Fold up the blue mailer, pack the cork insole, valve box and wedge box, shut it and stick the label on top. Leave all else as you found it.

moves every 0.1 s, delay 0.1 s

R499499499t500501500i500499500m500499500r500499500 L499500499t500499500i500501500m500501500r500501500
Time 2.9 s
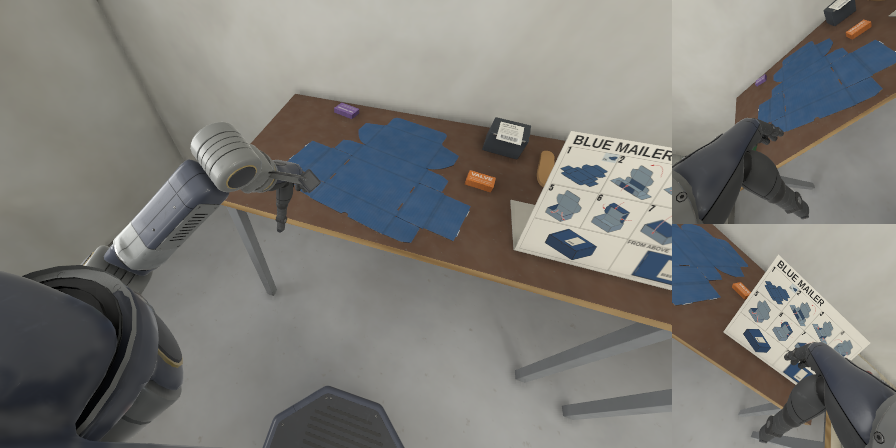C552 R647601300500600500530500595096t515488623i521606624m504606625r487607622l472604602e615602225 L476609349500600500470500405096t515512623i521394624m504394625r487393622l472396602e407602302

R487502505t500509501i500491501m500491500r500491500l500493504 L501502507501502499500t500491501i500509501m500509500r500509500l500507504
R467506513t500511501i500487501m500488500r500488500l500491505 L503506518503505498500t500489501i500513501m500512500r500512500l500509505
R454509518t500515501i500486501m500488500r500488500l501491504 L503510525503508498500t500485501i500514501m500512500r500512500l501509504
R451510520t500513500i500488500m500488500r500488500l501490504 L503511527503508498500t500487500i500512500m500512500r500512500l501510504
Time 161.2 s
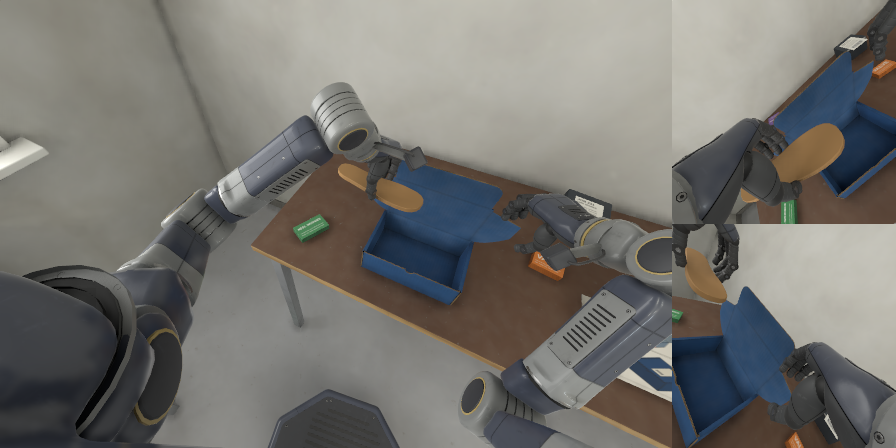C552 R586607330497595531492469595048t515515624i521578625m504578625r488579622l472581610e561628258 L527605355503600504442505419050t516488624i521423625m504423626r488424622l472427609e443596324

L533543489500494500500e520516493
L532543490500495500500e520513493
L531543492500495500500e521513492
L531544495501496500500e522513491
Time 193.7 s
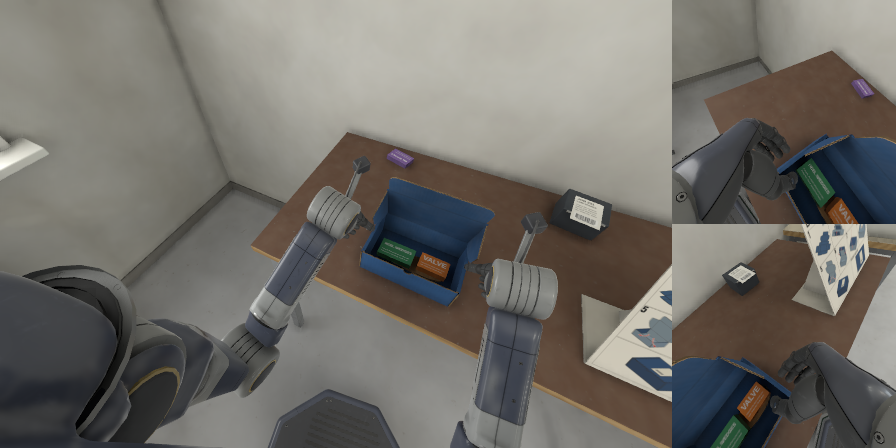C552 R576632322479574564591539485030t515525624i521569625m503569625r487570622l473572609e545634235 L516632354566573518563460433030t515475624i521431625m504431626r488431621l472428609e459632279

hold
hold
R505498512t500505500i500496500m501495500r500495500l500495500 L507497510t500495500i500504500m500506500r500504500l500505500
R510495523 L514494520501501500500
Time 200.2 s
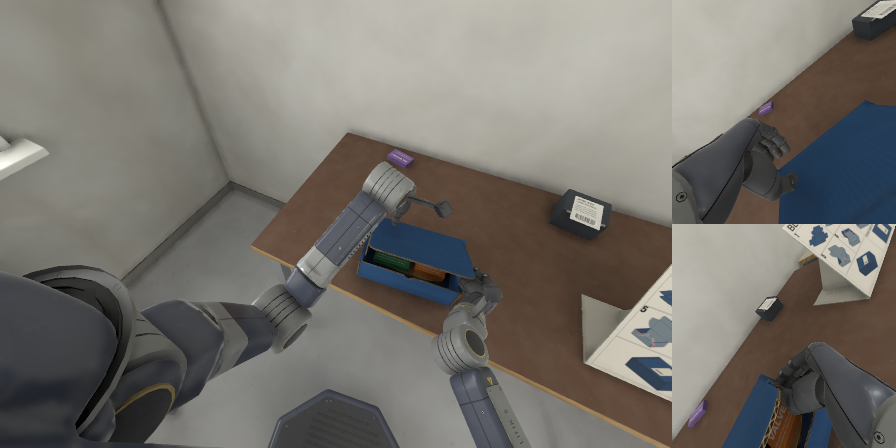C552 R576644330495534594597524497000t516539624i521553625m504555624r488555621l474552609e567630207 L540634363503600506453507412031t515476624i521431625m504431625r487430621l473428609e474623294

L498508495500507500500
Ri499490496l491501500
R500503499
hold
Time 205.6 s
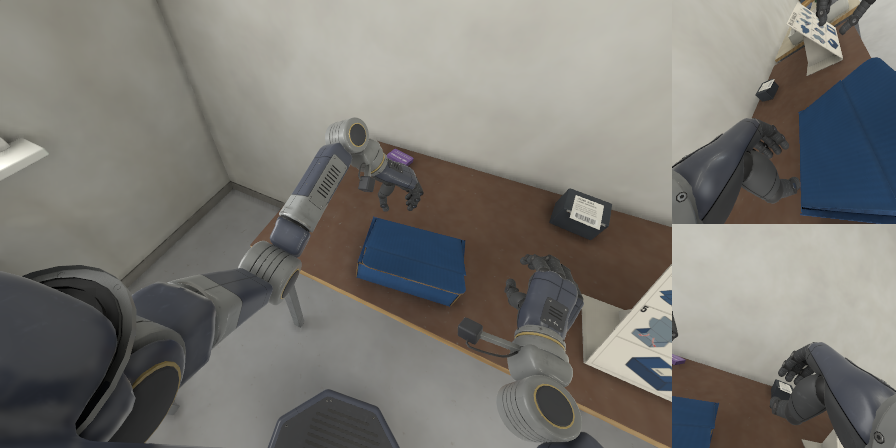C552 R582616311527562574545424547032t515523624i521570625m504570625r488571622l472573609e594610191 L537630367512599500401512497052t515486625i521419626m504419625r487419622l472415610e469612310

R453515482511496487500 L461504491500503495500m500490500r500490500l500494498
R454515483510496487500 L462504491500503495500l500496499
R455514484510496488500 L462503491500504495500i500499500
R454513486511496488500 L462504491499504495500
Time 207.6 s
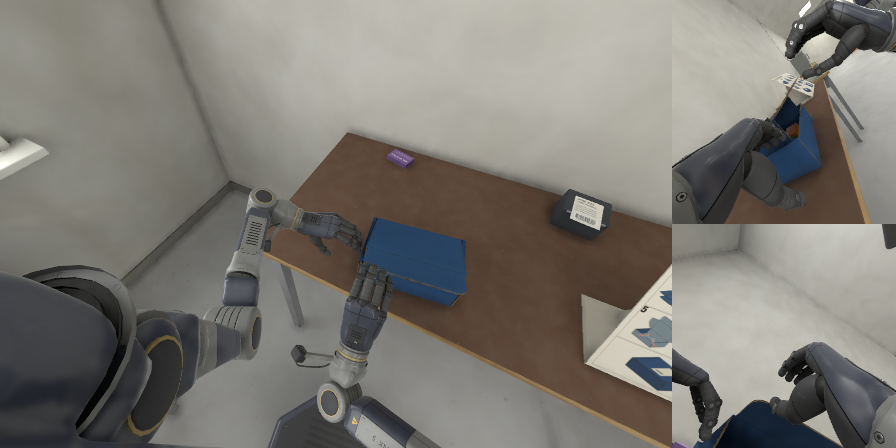C552 R515628318534504594502400503032t515523624i521570625m504570625r488571622l472573609e559634223 L504655350552585489417553517080t515501624i521406626m504406625r487405622l473406607e453628289

R501499498
hold
hold
hold
R503504506501500499500t500505500i500495500m500495500r500495500l500495500 L502508498
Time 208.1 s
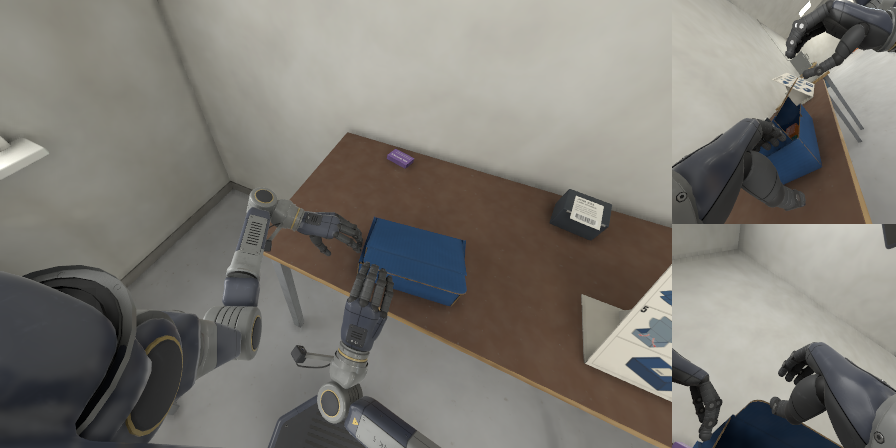C552 R515628318534504594502400503032t515523624i521570625m504570625r488571622l472573609e559634223 L504654350552585489417553517080t515501624i521406626m504406625r487405622l473406607e453628289

R507508513 L504516498
R508509516501500500500r500495500l500495500 L503518498
R506509515501500500500t500504500i500495500m500495500r500495500l500494500 L502514498
R506509515t500504500i500495500r500495500l500494500 L501510498
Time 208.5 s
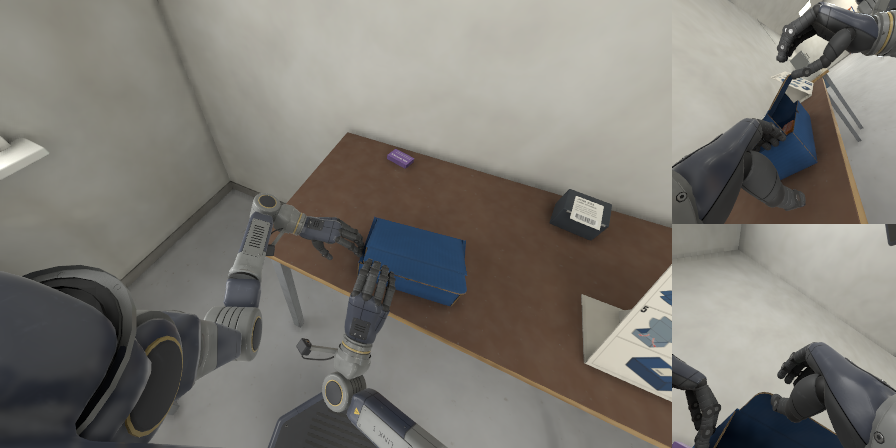C552 R518631324534502594501400502022t515528624i521566625m504565625r488566622l472568609e556634225 L505660350553584489417554517082t515501624i521401625m504406625r487405622l473406607e453628289

R506508515i500495500m500495500r500495500l500494500 Li500507501
R505504509t500504500i500495500m500495500r500495500l500494500 Li500510502
Rt500504500i500495500m500495500r500495500l500494500 Li500512502
R501500499t500504500i500495500m500495500r500495500l500494500 Li500513502
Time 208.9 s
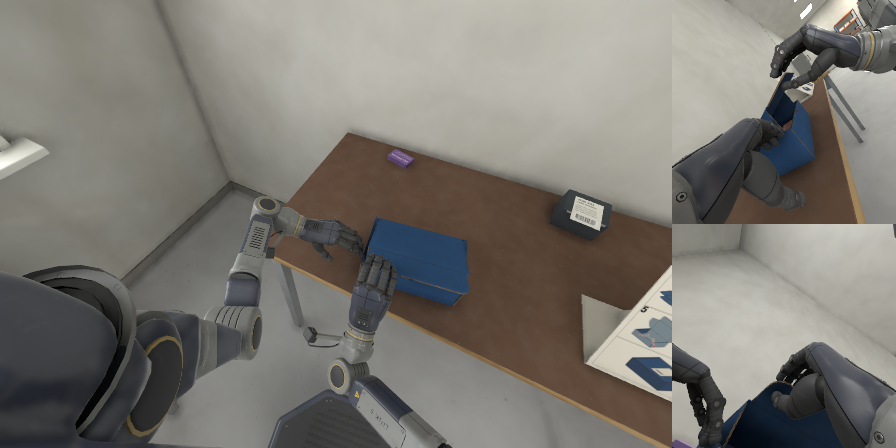C552 R520634329534502594500400502012t515532624i521559625m504559625r488559622l472560610e554635226 L505661350554583489418555517084t515501624i521398624m504406625r487405622l473406607e453628289

Rt500504500i500495500m500495500r500495500l500494500 Li499515502
Rt499505500i500495500m500495500r500495500 Li499516502
Rt499500500i500495500m500495500r500495500l501499499 Li500517503
Rt501514495i500494497m500498498r500496500l501497499 Li500518503
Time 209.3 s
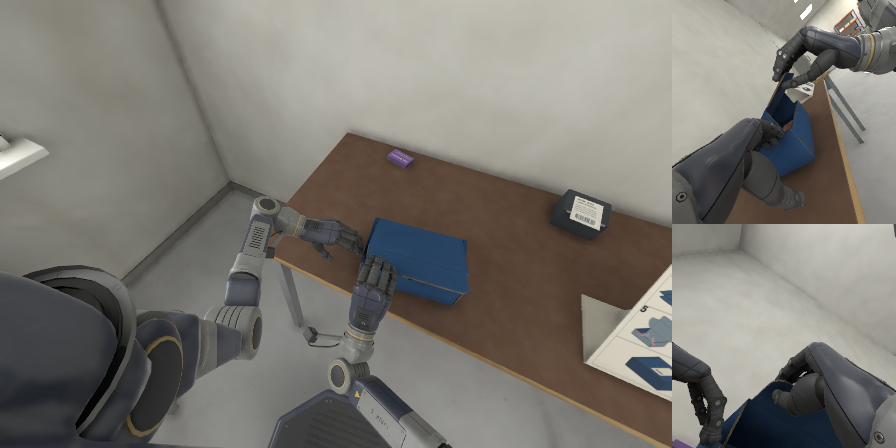C552 R520634329534502594500400502004t515535625i521554626m504553625r488553622l472555610e554635226 L505661350554583489418555517083t515501624i521399624m504406625r487405622l473406607e453628290

R501499500t503528487i499488493m500496496 Li500519503
R501500500t505538480i499484491m500493495r501494497l501497499 Li500520502
R501505502502500500500t505535482r501493496l501496499 Li499521502
R503511505i499483491m501492496r501492496 Li499522502
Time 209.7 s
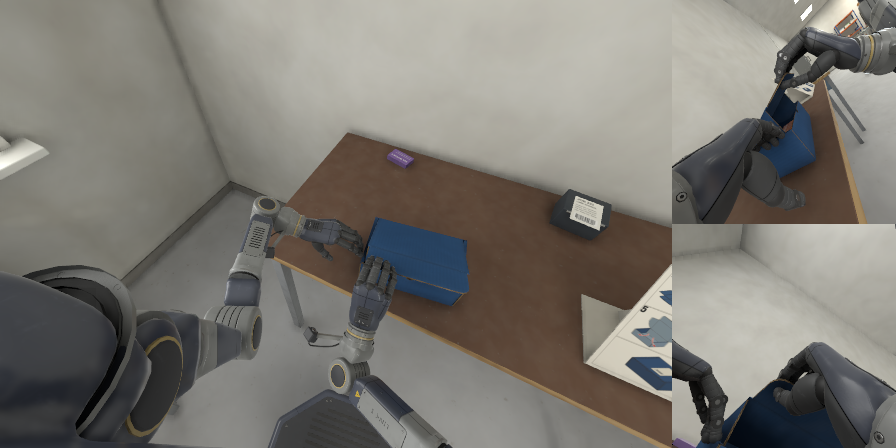C552 R520634329534502594500400502000t515539623i520551624m504552624r487552622l472556610e553635227 L505661350554583489419556517083t515501624i521400625m504406625r487405622l473406607e453628290

R505509511t505533483r501493497 Li499522501
R507503516l502496499 Li500522501
R507497519l502496499 Li501523501
R508492519 Li503523501
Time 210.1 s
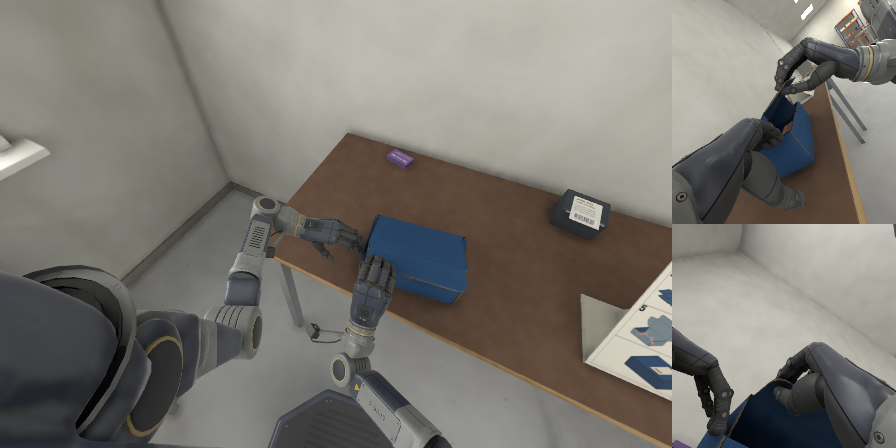C552 R521636333534500594499400500000t516539623i523551624m505551624r487552622l473554610e551635230 L505660352555583489419556516082t515501624i517403625m504406625r487405622l473406607e453628290

R509488519
R509487518 Li503524501
R509490519
R509497520501500501500i497484492r502492496l501495498 Li504524501
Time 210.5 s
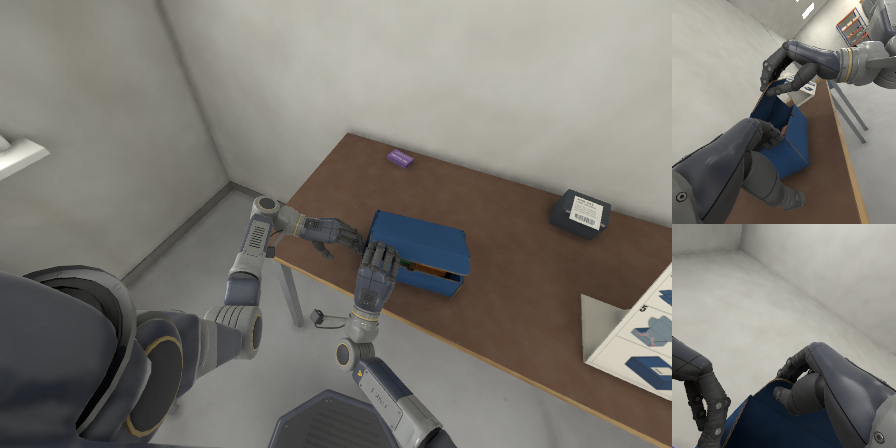C552 R523630340533500594499400500000t516539623i523551624m505552624r487552622l473555610e549635231 L505660352555583490418556516081t515501624i517404625m504406625r487405622l473406607e453628290

R509506519t504534481r501494497l500496499
R506510514502500500500 Li502498500
R502506505i500483491r500496498 Li500483500
Li500482500
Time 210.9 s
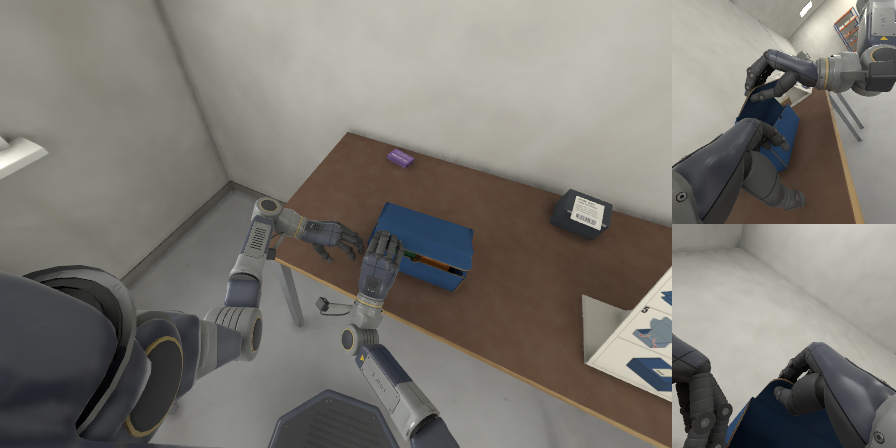C552 R526633346534499594498400500000t515539623i519551624m505552624r487551622l472554610e546634234 L505662350552584489417554517072t515501624i521421626m504406625r487405622l473406607e453628288

Li500489499
Li500495499
L500497502t500496500i500502500m500504500r500504500l500504502
L498483509502500501500t500489500i500511500m500512500r500512500l500512502
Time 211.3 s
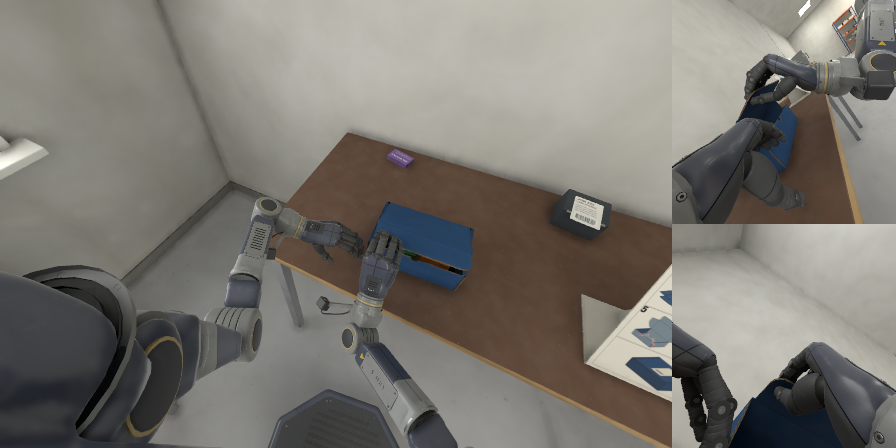C552 R526633346534499594499400499000t515539623i519551624m505552624r487552622l472554610e546634234 L505662350552585489417553517080t515501625i521406625m504406625r487405622l473406607e453628289

R500500498 L497469516504500503500t500489500i500512500m500512500
R497500491 L502466525506500506500t500489500i500511500m500512500r500512500l499512500
R494500484 L509471531508501509500t500490500i500512500m500512500r500512500l499510500e499483530
R492499481 L516476535509501510500t500490500i500512500m500512500r500512500l500509500
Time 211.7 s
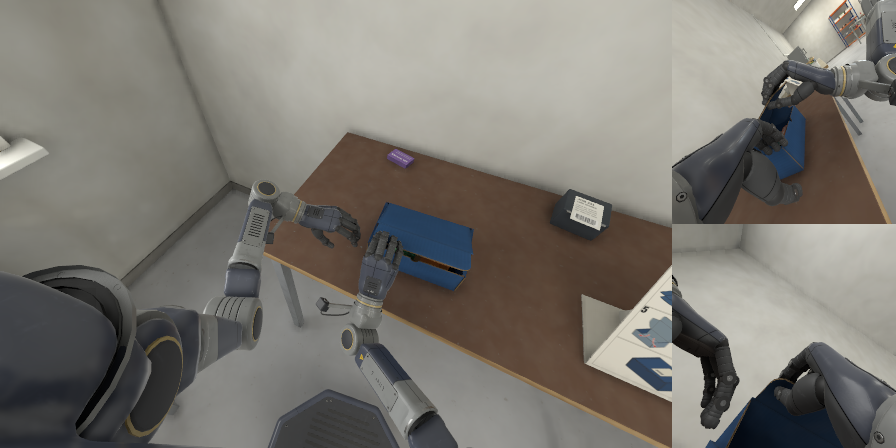C552 R525633343534499594498400500000t515539623i519551624m505552624r487552622l471555610e547634232 L505650359546588495414546521054t515489625i521420626m504420626r487419622l473421609e453624298

R492499481 L520481536510501510500t500491500i500506500m500506500r500505500l500505500
R492499481 L527487534511501510500t500499500m500501500r500504500l500503500
R492499480502500501500 L532493532511500510500t501491498i499507499m500504499
R492499480t505533482i500482491l501496499 L535498530510500510500t500498500i500503500m500502500
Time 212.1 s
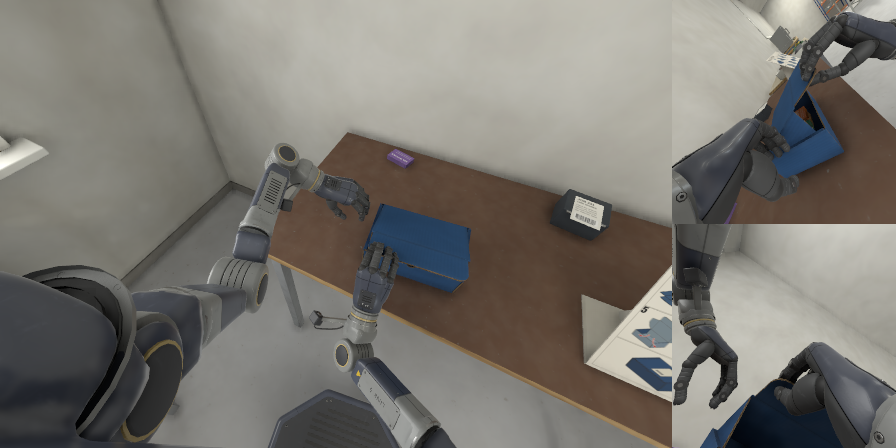C552 R521633335533499594499400499000t515540623i519551624m505552624r487552622l471554610e550635229 L515644375532594508408529528037t515480625i521428626m504428626r487428622l472428609e458613311

R493499482 L538501526510501510500t501490498i500505499m500503499r500501500
R496499489501501501500 L540502517510501509500t502479494i500510497m500506498
R499499496i498484492 L542504507509501508500t500500501i500498500m500499500
L544506495508500508500t499506502m500498501
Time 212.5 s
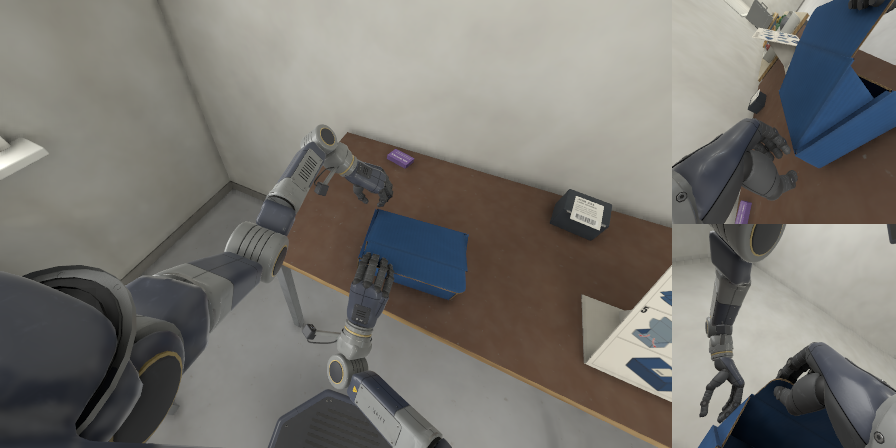C552 R518633330533498594499400498000t516539623i522551624m505552624r487552622l471554610e552635227 L528644385520596519406513532021t516470623i521435624m504432624r487430622l472428609e465605318

L542507486508500507500i500493502
Ri499482491r501496498 L526504488
L508501494502500501500
hold
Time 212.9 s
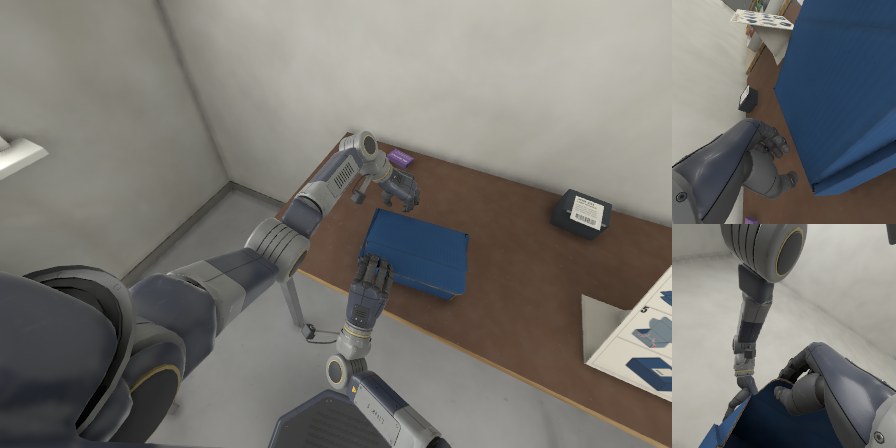C552 R518633330534498594499400498000t515540623i520551624m505552624r487552622l471554610e551635228 L544647383510595529406500533029t515475624i521431626m504430625r487430622l472428609e473603316

hold
hold
L500499499
hold
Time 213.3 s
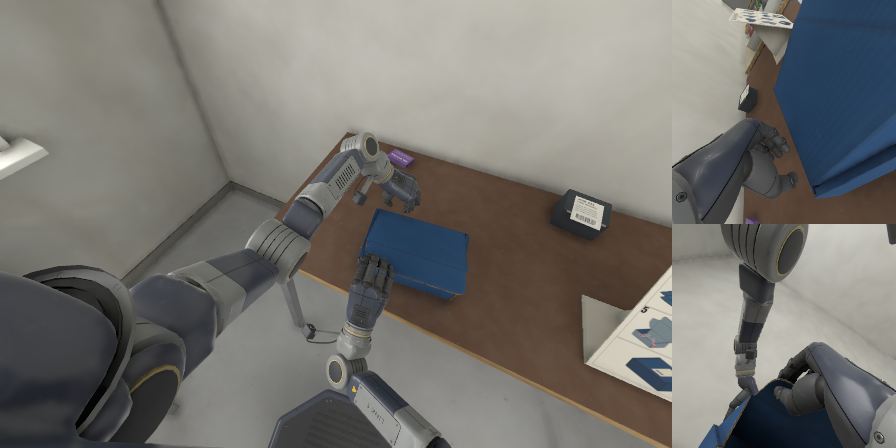C552 R518633330534498594499400498000t515539623i520551624m505552624r487552622l471554610e551635228 L544647383510595529406500533030t515475624i521431626m504430625r487430622l472428609e474603316

R499498498l502496498
hold
hold
hold
R500497499 L496504500500498500500
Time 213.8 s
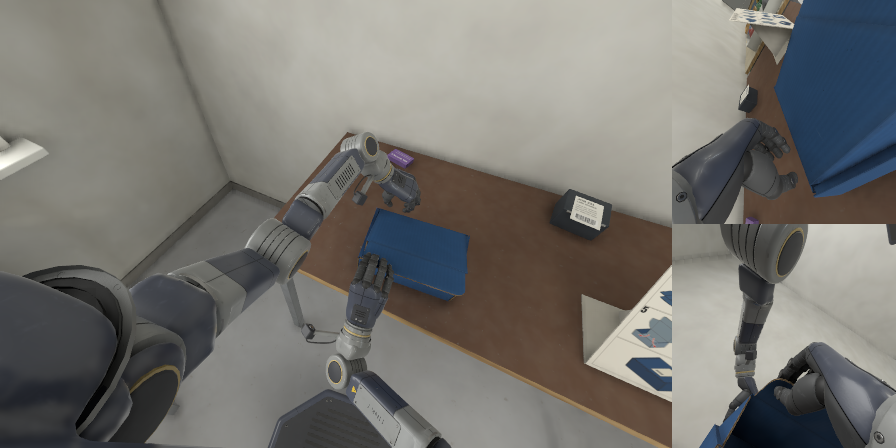C552 R518633330534498594499400498000t515539623i520551624m505552624r487552622l472553610e551635228 L544647383510595529406500533030t515475624i521431626m504430625r487430622l472428609e474603316

R500494499 L493510502500496500500
R500492499 L492514500500497500500
R500492498 L494514498500498500500
R500493498r500498499l502497499 L495514497
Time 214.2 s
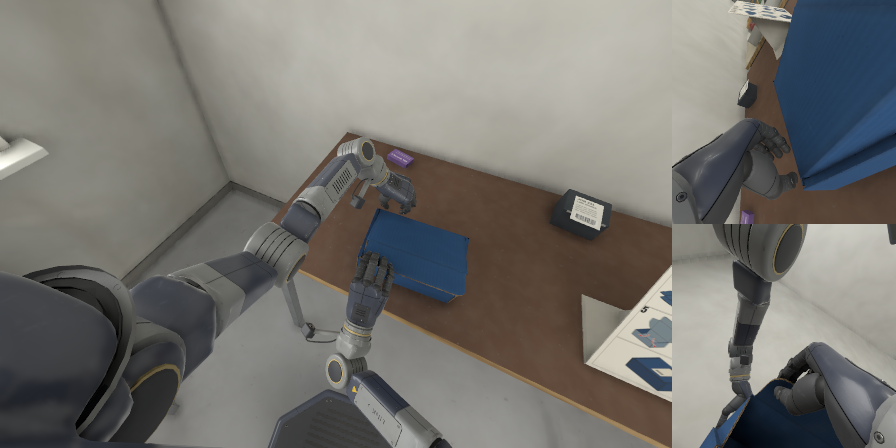C552 R518630330534498594500400498000t516540623i520552624m505552624r487551621l472553610e552635227 L542652383509595529404500529030t515475624i521431626m504430625r487430622l472428609e472606315

R500493499 L495514497500499500500
R500495499 L496514496
L496514495
L497509496
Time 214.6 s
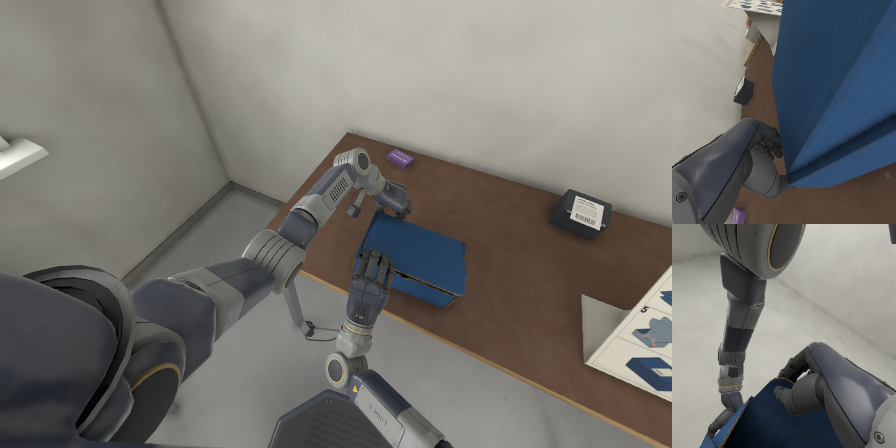C552 R518628330534498594500400498000t516540623i520552625m505552624r487551621l472553610e553635227 L540658383509595529404500528030t515475624i521431626m504430625r487430622l472428609e471608313

L499502498
hold
hold
Rt503532483m500491495l501497499
Lt500501500
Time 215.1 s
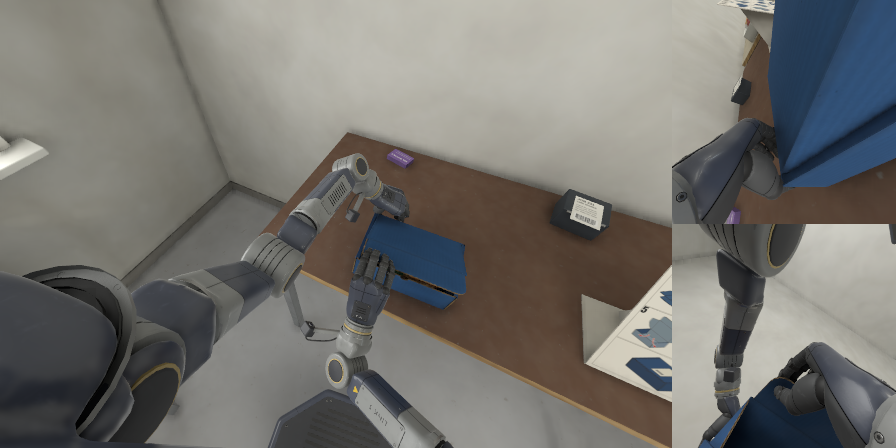C552 R518628330533498594500400498000t516540623i520552625m505552624r487552621l472554610e553635227 L539660382509595529404500528030t515475624i521431626m504430625r487430622l472428609e471609313

R500502499501502500500 L500500498
R499508498501504500500 L500500497
R499511498501505501500 L499500497
R499512498 L499500497t501500500
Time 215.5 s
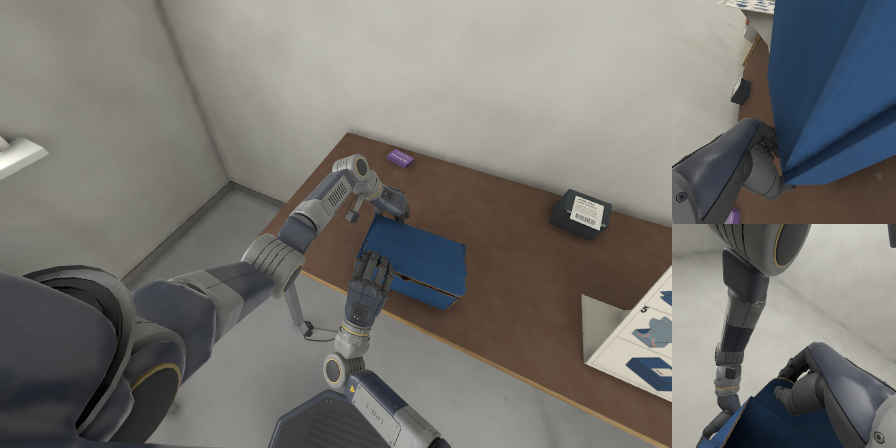C552 R518631329537498593499400498000t516540623i520552625m505552624r487552622l472554610e552635228 L539660382509595529404500528030t515476624i521431626m504430625r487430622l472428609e471609312

R500512499500502501500 L499500497
R502511501499501501500
R503510504499501501500
R504509506499501501500
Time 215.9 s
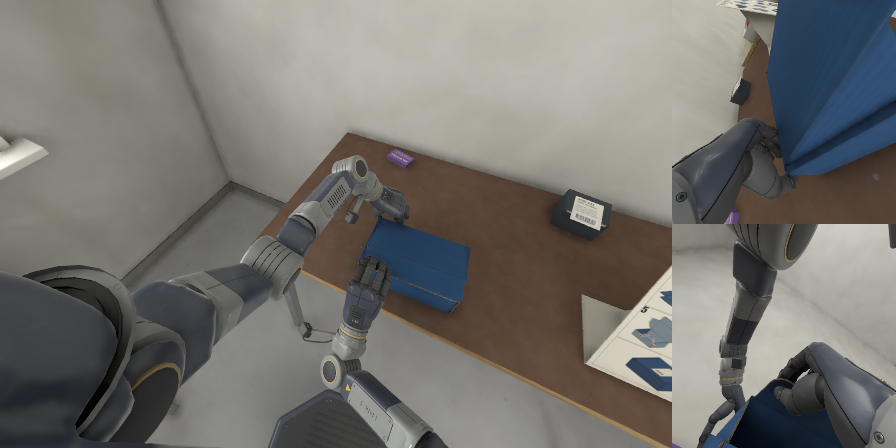C552 R518636330539499592499400499000t515540623i520552624m505552624r487553622l472555610e549634230 L539660381509595529404500528031t515476624i521431626m504430625r487430622l472428609e470610312

R505508508e493499502
R507506512e492499503
R508504514e494499505
R511502516t505533482i499482491m500492496r502494498e495499505
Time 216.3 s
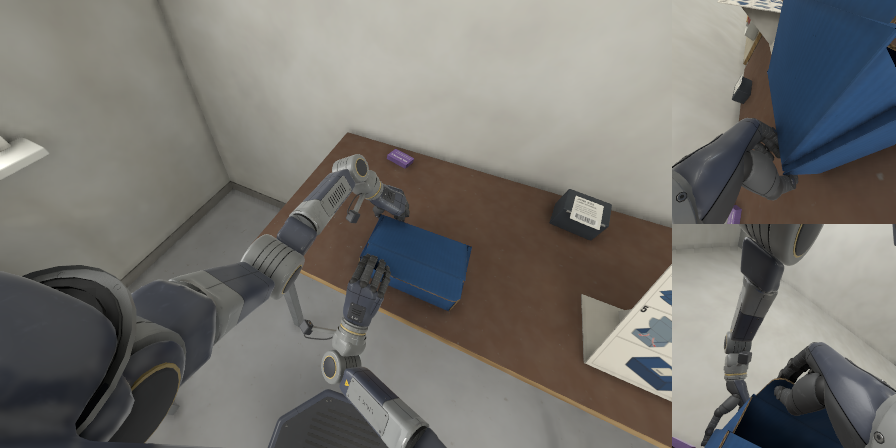C552 R518637333538499592499400499000t515540623i520552624m505552624r487553622l472554610e547634232 L540660383509595530403500526032t515476624i519428626m504430625r487430622l472428609e471609313

R511502515e495499504 Lt500499500i502504499
Re497499503 Li503506499
R510504509 Li504507499
Lt501499500i504507499
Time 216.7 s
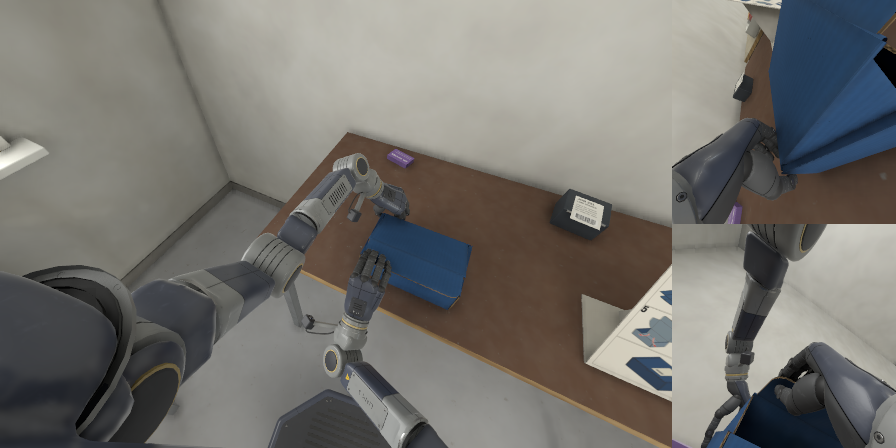C552 R519637335538499592499400499000t516542622i521553625m505553624r488553622l472555610e546634232 L540659383508595530403500525032t514476625i518427625m504430625r487430622l472428609e471609313

R510504508499501502500 Li505508499
Li505508499
Lt502499500i505509500
R508503507 L498502493500503500500t502509500i505499500m500491500r500491500l500491500
R506502504500501501500 L499502495t502520499i507488500m500483500r500483500l500482500
R503500502 L499502498500502500500t501529498i508478499m500481500r501482501l499478497
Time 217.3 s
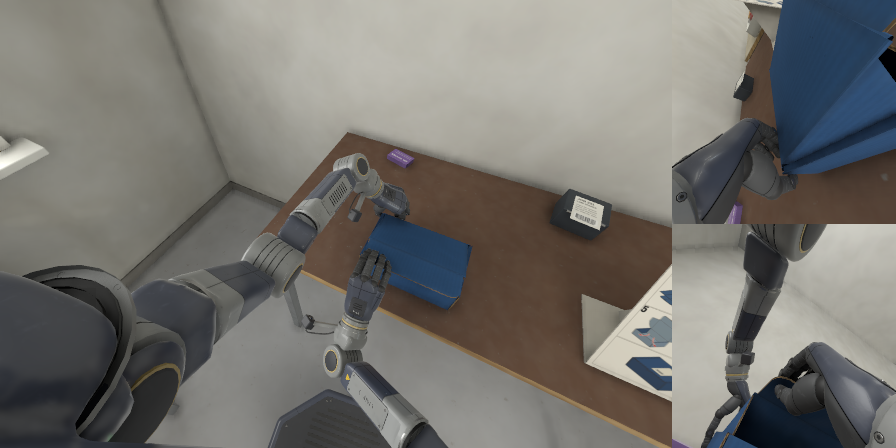C552 R519637335538499592499400500000t516542622i521553625m505553624r488553622l472555610e546634232 L540659384508595530403500524039t516480625i520427626m504426626r487425622l472424610e471609313

R500499499501500501500 L500501500500501500500t499518499i508477499m500483499r500484500l500485497
R499498498 L496493505498502498500t499507500i507481499m500490500r500490499
R499498498 L487480514495504494500i506488499
L475473516492505490500i499496499
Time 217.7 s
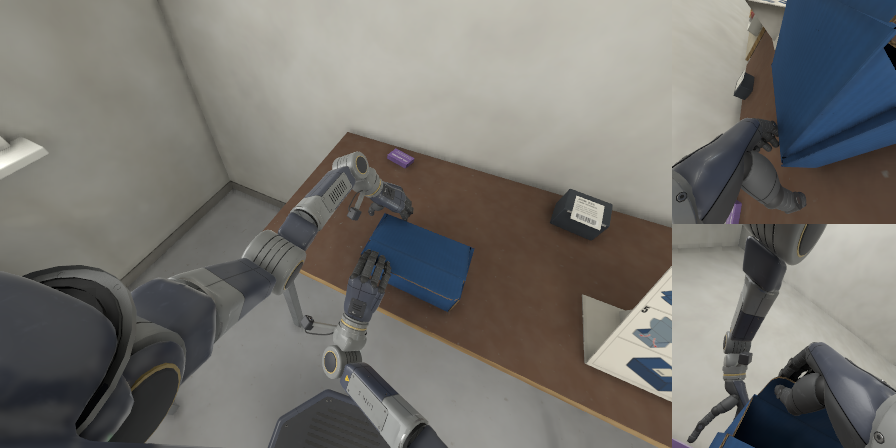C552 R519636334539499592499400500000t516541622i521553625m505553624r488553622l472555610e546634232 L538658386510596527403503525083t515502624i528401625m504406625r487406622l472405607e471604316

L466475507489505488500i494505501
L460482496487506488500i492507501
L458488486487506488500
L461495477488505488500i497503500
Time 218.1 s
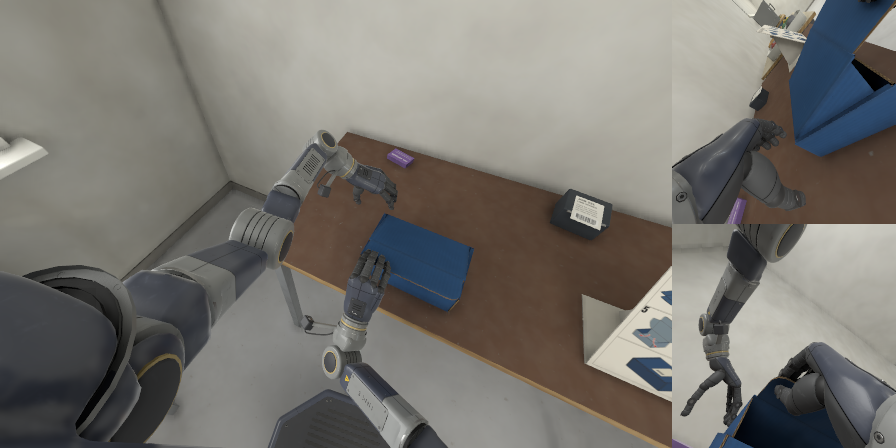C552 R519636334539499592499400500000t516541622i521553625m505553624r488553622l472555610e546634231 L524648387529595509408525530081t515501624i523404625m504406626r487405621l472404607e463600321

L466502470488504489500
L472506464489504490500
L478510460490504491500
L485512457492504493500
